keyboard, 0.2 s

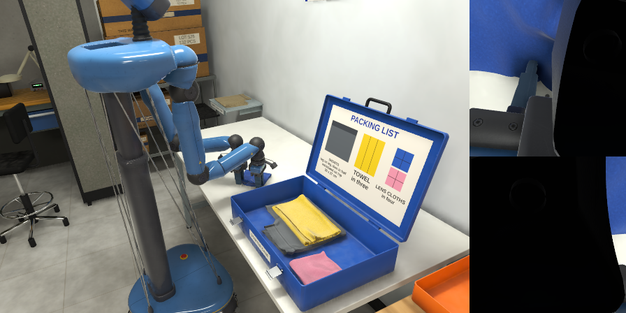R 66 837 1408, 3 100 7, 41 -7 91, 23. L -32 836 1459, 3 100 8, -40 8 -91, 27. Base. Camera 850, -3 43 90, 100 7 0

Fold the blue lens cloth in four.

R> d1 w2 x1 L> w1 i1 l1 x4
